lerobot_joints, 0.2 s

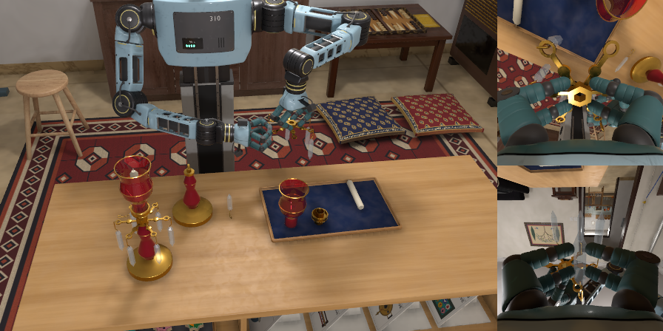R joints 24 11 -60 89 -75 29 10, 378 209 212, 6 100 -7, -100 6 -1, 12, tips 19 -14 108, 19 14 108, -19 14 108, -19 -14 108. L joints 90 68 -91 120 -90 87 -10, 416 252 262, 2 -4 -100, 47 -88 5, 21, tips 19 18 109, 19 -19 108, -19 -18 109, -19 18 109. Torso joints 734. Base. Camera 1660 -7 1118, -78 8 -62, 10 100 1
{"right_j1.pos": 23.6, "right_j2.pos": 11.2, "right_j3.pos": -60.4, "right_j4.pos": 89.3, "right_j5.pos": -75.5, "right_j6.pos": 28.7, "right_j7.pos": 10.1, "right_grip.pos": 10, "right_thumb_x.pos": 18.6, "right_thumb_y.pos": -14.1, "right_thumb_z.pos": 107.9, "right_index_x.pos": 18.6, "right_index_y.pos": 13.7, "right_index_z.pos": 108.0, "right_middle_x.pos": -18.6, "right_middle_y.pos": 13.6, "right_middle_z.pos": 107.7, "right_ring_x.pos": -18.6, "right_ring_y.pos": -14.1, "right_ring_z.pos": 107.5, "left_j1.pos": 90.2, "left_j2.pos": 68.3, "left_j3.pos": -91.1, "left_j4.pos": 119.8, "left_j5.pos": -89.9, "left_j6.pos": 86.7, "left_j7.pos": -10.5, "left_grip.pos": 19, "left_thumb_x.pos": 18.6, "left_thumb_y.pos": 18.4, "left_thumb_z.pos": 108.6, "left_index_x.pos": 18.6, "left_index_y.pos": -18.9, "left_index_z.pos": 108.5, "left_middle_x.pos": -18.6, "left_middle_y.pos": -18.5, "left_middle_z.pos": 109.0, "left_ring_x.pos": -18.6, "left_ring_y.pos": 18.1, "left_ring_z.pos": 108.9, "t1.pos": 733.8, "forward.pos": 0.0, "left.pos": 0.0, "turn_left.pos": 0.0}

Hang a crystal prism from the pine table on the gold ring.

{"right_j1.pos": 23.5, "right_j2.pos": 10.7, "right_j3.pos": -60.7, "right_j4.pos": 88.5, "right_j5.pos": -75.7, "right_j6.pos": 28.4, "right_j7.pos": 9.7, "right_grip.pos": 0, "right_thumb_x.pos": 18.6, "right_thumb_y.pos": -12.3, "right_thumb_z.pos": 106.4, "right_index_x.pos": 18.6, "right_index_y.pos": 10.4, "right_index_z.pos": 105.6, "right_middle_x.pos": -18.6, "right_middle_y.pos": 10.1, "right_middle_z.pos": 105.6, "right_ring_x.pos": -18.6, "right_ring_y.pos": -10.4, "right_ring_z.pos": 105.0, "left_j1.pos": 90.3, "left_j2.pos": 68.2, "left_j3.pos": -91.0, "left_j4.pos": 119.8, "left_j5.pos": -89.8, "left_j6.pos": 86.8, "left_j7.pos": -10.4, "left_grip.pos": 6, "left_thumb_x.pos": 18.6, "left_thumb_y.pos": 9.3, "left_thumb_z.pos": 102.5, "left_index_x.pos": 18.6, "left_index_y.pos": -5.8, "left_index_z.pos": 100.2, "left_middle_x.pos": -18.6, "left_middle_y.pos": -5.5, "left_middle_z.pos": 100.1, "left_ring_x.pos": -18.6, "left_ring_y.pos": 7.0, "left_ring_z.pos": 101.5, "t1.pos": 733.9, "forward.pos": -0.1, "left.pos": 0.1, "turn_left.pos": 0.0}
